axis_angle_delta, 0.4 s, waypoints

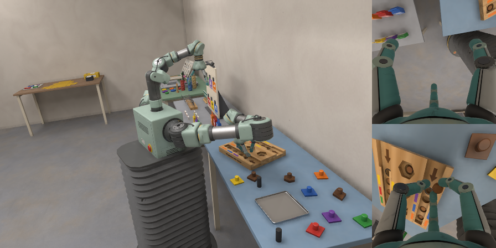R 426 -243 915, 34 -9 -94, -91 23 -35, 22, tips 0 -17 145, 18 8 146, -18 9 146. L 502 317 1215, 0 0 -100, 0 -100 0, 142, tips 0 82 147, 71 -41 147, -71 -41 147. Base. Camera -462 -1268 1648, 42 83 -37, 86 -49 -11

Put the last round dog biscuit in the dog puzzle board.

right position: 3.1 9.1 -1.3; rotation: 0.05 -0.01 1.00 11.7; gripper: 0.7; thumb: 0.0 0.0 -0.1; index: -0.4 -0.1 -0.1; middle: 0.4 -0.1 -0.1
left position: 0.0 0.1 0.0; rotation: -0.97 -0.21 -0.13 0.1
base: 0.0 0.0 0.0
